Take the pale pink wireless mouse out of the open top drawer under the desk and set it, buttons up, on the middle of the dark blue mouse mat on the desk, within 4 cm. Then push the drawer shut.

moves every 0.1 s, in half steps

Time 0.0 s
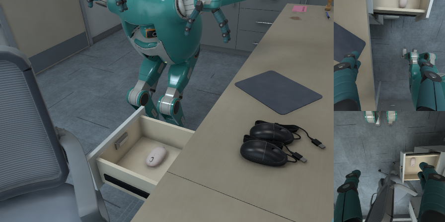C536 R443559498500600500586500450126t500425646i512574647m488574647e392526546 L529585480499600500413499550126t500575645i512426647m488426647e592551514

hold
R500506500e496524486 L500506500e499520491
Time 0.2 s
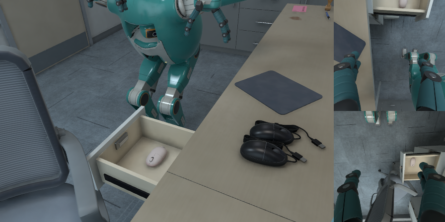C536 R443559498500600500586500449126t500425646i512574647m488574647e392526546 L529585480499600500413499550126t500575645i512426647m488426647e592551514

R499522498e495566465 L499522498e497554476
R498540497502500499500e494590457 L498538497502500499500e492582468
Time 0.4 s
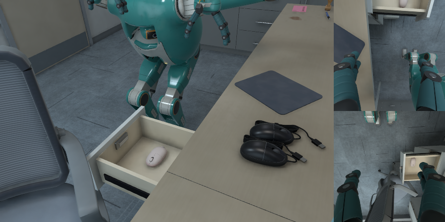C536 R443563498500600500586500450126t500425646i512574647m488574647e392532542 L529588479499600500413499550126t500575645i512426647m488426647e592556511

R498550497e494580468 L499548498e490590466
R500552500e492558484 L500552500e495578477
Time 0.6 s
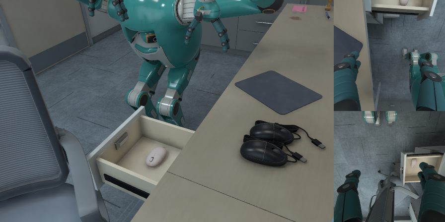C536 R443568498500600501586500449126t500425646i512574647m488574647e391542539 L529594479500600501413499550126t500575645i512426647m488426647e591566508

R501548502e492546491 L500548500e499560491
R501536502e496538493 L500538500e500548496
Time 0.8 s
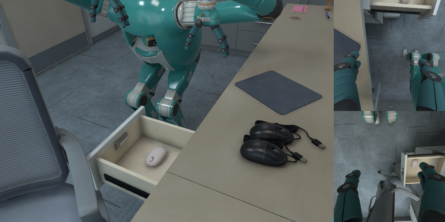C536 R443574498500600501586500449126t500425646i512574647m488574647e390547537 L529599479500600501413499550126t500575645i512426647m488426647e590573506

R501520502e502526496 L501520502498500501500e498536497
R502504503
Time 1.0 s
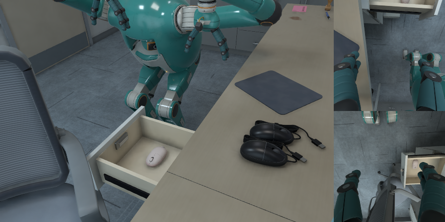C536 R443575498500600501586500449126t500425646i512574647m488574647e390550537 L529601479500600500413500550126t500575645i512426647m488426647e590577506

R502496503498500501500 L501498502
R501498502
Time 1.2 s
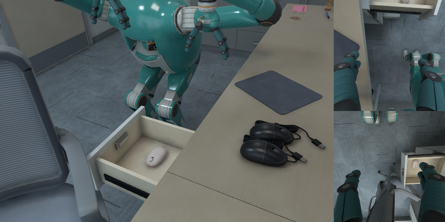C536 R444574498500600500586500449126t500425646i512574647m488574647e390550537 L529600480499600500413499550126t500575645i512426647m488426647e590577506

hold
hold
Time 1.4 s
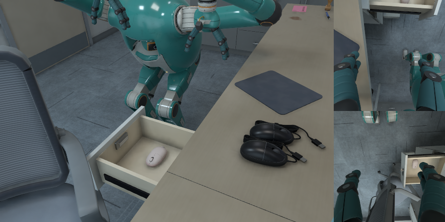C536 R443575498500600500586500449126t500425646i512574647m488574647e390550537 L529600479499600500413499550126t500575645i512426647m488426647e590577506

hold
hold
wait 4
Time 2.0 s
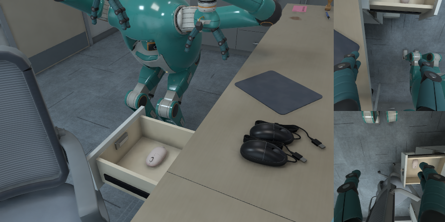C536 R443575498500600500586500449126t500425646i512574647m488574647e390550537 L529600480499600500413499550126t500575645i512426647m488426647e590577506

L480510479t500492500i500508500m500508500
L457520458500502500500t500488500i500512500m500512500
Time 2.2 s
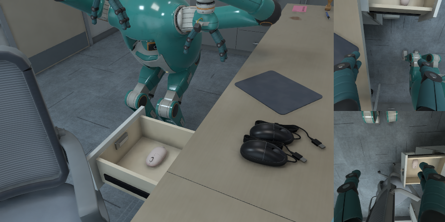C536 R443575498500600500586500449126t500425646i512574647m488574647e390550537 L526602477499600500414499550124t500571646i512430647m488430647e589577505

L444526445498502501500t500489500i500512500m500512500
L440530441498502501500t500491500i500511500m500511500
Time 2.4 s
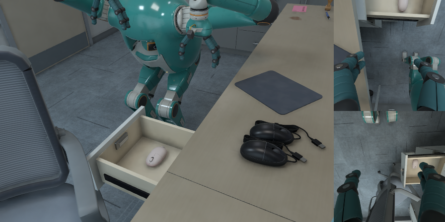C536 R443575498500600500586500449126t500425646i512574647m488574647e390550537 L520605470499600500414499551108t500564646i512438647m488438647e585575501

L436536439497502502500t500493500i500511500m500511500
L432540436496502500500t500494500i500511500m500511500
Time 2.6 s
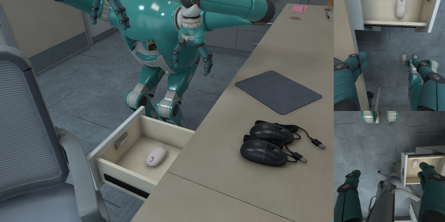C536 R443575498500600500586500449126t500425646i512574647m488574647e390550537 L513609463499600499414499552097t500559646i512445647m488445647e580573496

L430542437t500494500i500511500m500511500
L431544439496500500500t500494500i500504500m500504500
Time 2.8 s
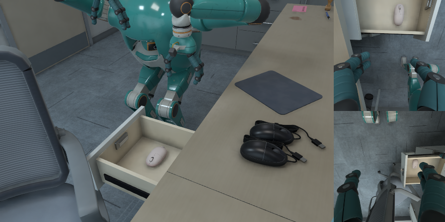C536 R443575498500600500586500449126t500425646i512574647m488574647e390550537 L506614457500600499414500552088t500556646i512451647m488451647e574571491

L431546439t500493500i500504500m500504500
L432548441496500500500t500492500i500503500m500503500
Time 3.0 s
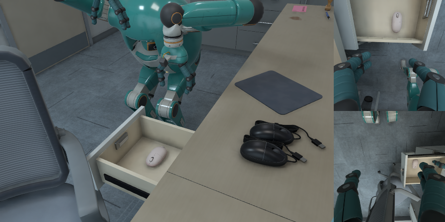C536 R443575498500600500586500449126t500425646i512574647m488574647e390550537 L499619450500600498414501552083t500552646i512452647m488452647e567569486

L435554444t500499500i500504500m500504500
L439562448497500502500t500487500i500514499m500514499
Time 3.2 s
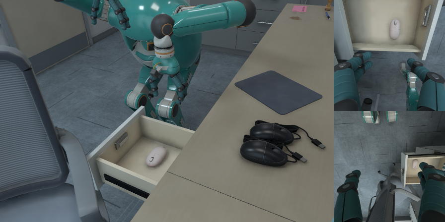C536 R443575498500600500586500449126t500425646i512574647m488574647e390550537 L492625444500600497414501552078t500550646i512454647m488454647e560569482

L447572453497500502500t500498500i500501500m500501500e446520470
L455580458496500500500t500493500i500505500m500505500
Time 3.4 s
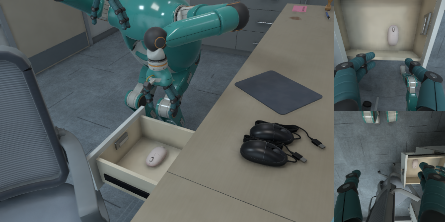C536 R443575498500600500586500449126t500425646i512574647m488574647e390550537 L486633439500600496414502552068t500544646i512459647m488459647e553570479

L464588466t500503499i500494500m500494500
L471592473
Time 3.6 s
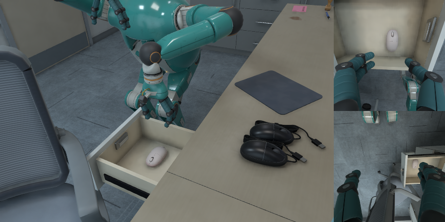C536 R443575498500600500586500449126t500425646i512574647m488574647e390550537 L483643435500600495414502552070t500545646i512458647m488458647e548573476

L482594478497500502500
L489590486
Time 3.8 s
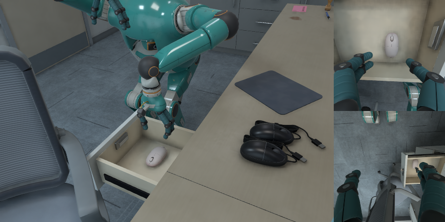C536 R443575498500600500586500449126t500425646i512574647m488574647e390550537 L481653433500600495414503552074t500546645i512455647m488455647e544576475

L495582492
L500568496
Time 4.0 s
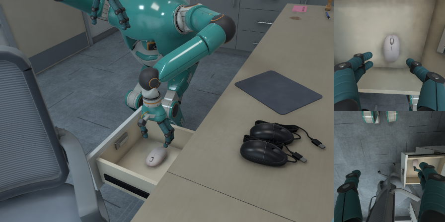C536 R443575498500600500586500449126t500425646i512574647m488574647e390550537 L481661432500600494414503552075t500547645i512455647m488455647e542579474

L501538497
L502512499
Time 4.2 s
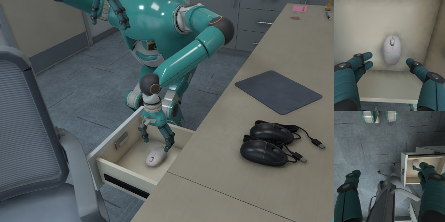C536 R443575498500600500586500449126t500425646i512574647m488574647e390550537 L481665432499600494414502552075t500547645i512455646m488455646e541580473

hold
hold
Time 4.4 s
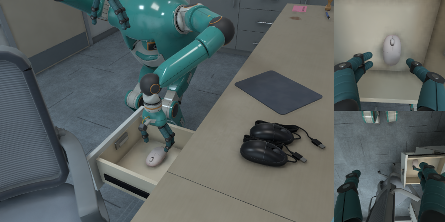C536 R443575498500600500586500449126t500425646i512574647m488574647e390550537 L481665432499600494414502552075t500547645i512455646m488455646e541580473

L497524502498498501500
L494548506498496501500
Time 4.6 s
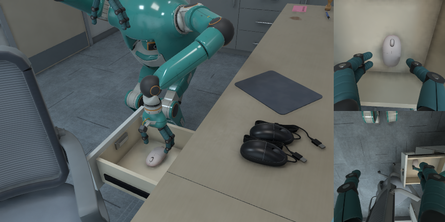C536 R443575498500600500586500449126t500425646i512574647m488574647e390550537 L480668433499600493414502551075t500547645i512455646m488455646e541581473

L495558508e478510495
L496556505499498503500e479504497
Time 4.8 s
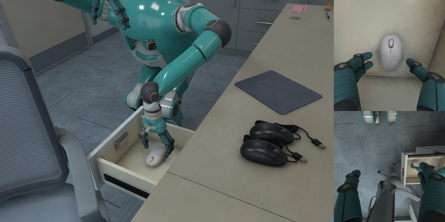C536 R443575498500600500586500449126t500425646i512574647m488574647e390550537 L480674433499600493413502550075t500547645i512455646m488455646e538582472

L497544502e486510497
L500532500
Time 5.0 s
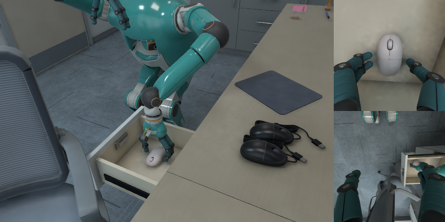C536 R443575498500600500586500449126t500425646i512574647m488574647e390550537 L480679434498600493413502550075t500547645i512455646m488455646e537583472

L500516500
hold
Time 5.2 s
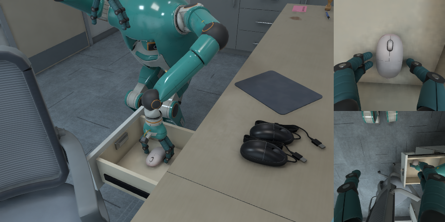C536 R443575498500600500586500449126t500425646i512574647m488574647e390550537 L480680434498600493413501550075t500547645i512455646m488455646e536584472

L500502500
hold
Lt500495500i500504500m500504500
L500500500t500494500i500505500m500505500
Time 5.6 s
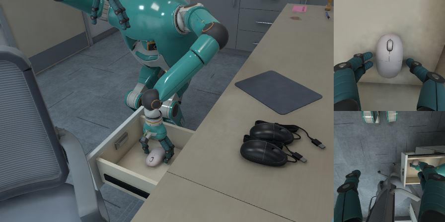C536 R443575498500600500586500449126t500425646i512574647m488574647e390550537 L480680434498600493413501550075t500546645i512455646m488455646e536584472

L500498500i500505500
Lt500495500i500505500m500505500
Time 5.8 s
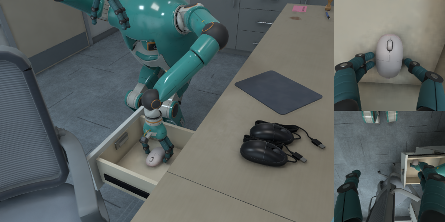C536 R443575498500600500586500449126t500425646i512574647m488574647e390550537 L480680434498600493413501550067t500542645i512459646m488458646e536584472

Lt500495500i500505500m500505500
Lt500495500i500505500m500505500
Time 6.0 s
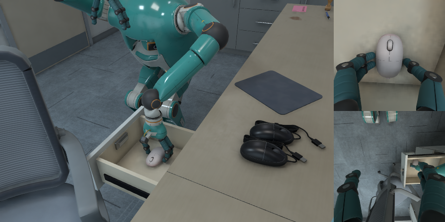C536 R443575498500600500586500449126t500425646i512574647m488574647e390550537 L480680434498600493413502550060t500539645i512462647m488461646e536584472

Lt500495500i500505500m500505500
Lt500495500i500505500m500505500
Lt500500501i500501500m500505500
